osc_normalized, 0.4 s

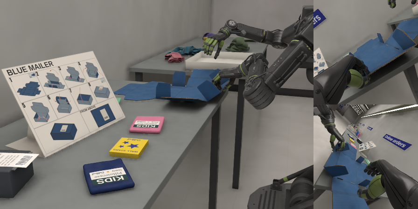R 521 -227 169, 22 36 -90, 26 87 41, 57, tips 15 11 124, 21 83 126, 4 83 125, -12 83 122, -28 86 109. L 413 40 52, 34 -13 -93, -94 2 -34, 0, tips 16 -40 123, 21 -55 122, 5 -56 119, -12 -73 122, -28 -75 109. Base. Camera 113 1606 466, 36 -89 -30, -93 -37 -1

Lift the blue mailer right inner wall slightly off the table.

[0.057, 0.098, -0.032, -0.239, -0.002, 0.133, -0.19, 0.000, 0.000, 0.000, 0.000, 0.000, 0.000, 0.000, 0.000, 0.000, 0.000, 0.000, 0.000, 0.000, 0.000, 0.000, 0.110, 0.006, 0.054, -0.013, 0.421, 0.000, 1.00, 0.000, 0.000, 0.000, 0.000, 0.000, 0.000, 0.000, 0.000, 0.000, 0.000, 0.000, 0.000, 0.000, 0.000, 0.000, 0.000, 0.000, 0.000]
